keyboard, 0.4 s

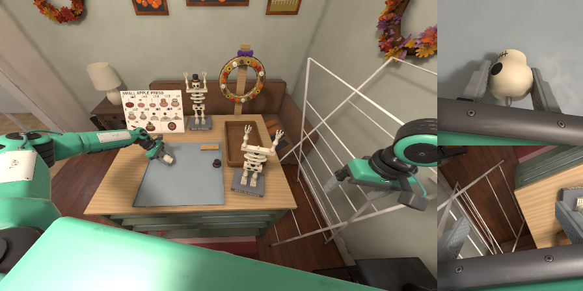R 380 402 188, 0 100 0, -98 0 19, 110. L -299 687 526, 53 84 -8, -16 0 -99, 49. Base. Head 11 47. Camera 747, 0 73 68, 100 0 0

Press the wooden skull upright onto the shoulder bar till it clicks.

L> a2 r5 w3 i2 j15 x10
